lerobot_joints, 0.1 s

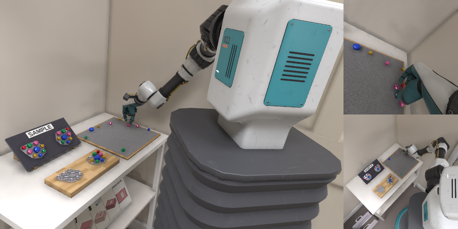R joints -49 65 76 7 -23 106, 183 -695 45, 0 0 -100, 51 -86 0, 14, tips 15 26 124, 15 67 126, 6 43 74, -10 41 66, -21 39 59. Torso joints 454. Base. Camera 316 467 591, -27 -88 -38, -96 23 15
{"j1.pos": -49.2, "j2.pos": 65.4, "j3.pos": 75.9, "j4.pos": 7.2, "j5.pos": -22.5, "j6.pos": 105.9, "grip.pos": 14, "thumb_x.pos": 15.2, "thumb_y.pos": 26.3, "thumb_z.pos": 124.1, "index_x.pos": 15.0, "index_y.pos": 66.9, "index_z.pos": 125.5, "middle_x.pos": 6.1, "middle_y.pos": 43.5, "middle_z.pos": 74.2, "ring_x.pos": -10.0, "ring_y.pos": 40.5, "ring_z.pos": 65.9, "little_x.pos": -21.1, "little_y.pos": 38.7, "little_z.pos": 59.4, "t1.pos": 453.6, "forward.pos": 0.0, "left.pos": 0.0, "turn_left.pos": 0.0}

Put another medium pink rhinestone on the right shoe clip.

{"j1.pos": -47.0, "j2.pos": 63.8, "j3.pos": 74.5, "j4.pos": 8.8, "j5.pos": -22.8, "j6.pos": 102.1, "grip.pos": 15, "thumb_x.pos": 15.4, "thumb_y.pos": 26.2, "thumb_z.pos": 124.1, "index_x.pos": 15.5, "index_y.pos": 67.2, "index_z.pos": 125.5, "middle_x.pos": 5.7, "middle_y.pos": 43.9, "middle_z.pos": 74.2, "ring_x.pos": -10.0, "ring_y.pos": 40.6, "ring_z.pos": 65.5, "little_x.pos": -20.8, "little_y.pos": 38.7, "little_z.pos": 59.4, "t1.pos": 453.6, "forward.pos": 0.0, "left.pos": 0.0, "turn_left.pos": 0.0}
